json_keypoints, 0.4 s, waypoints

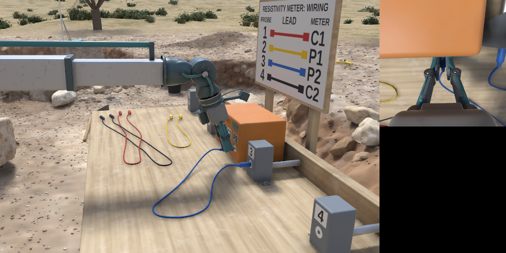R 987 -44 53, 34 0 -94, -1 -100 0, 12. Base. Camera 654 -941 411, 23 92 -30, 97 -24 0
{"arm": {"points": [946.6, -43.4, 165.6, 987.3, -28.1, 52.6, 987.1, -59.8, 52.7]}, "base": [0.0, 0.0, 0.000]}

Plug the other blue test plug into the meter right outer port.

{"arm": {"points": [960.4, -44.2, 163.3, 1004.2, -34.5, 51.6, 1004.0, -54.5, 51.6]}}
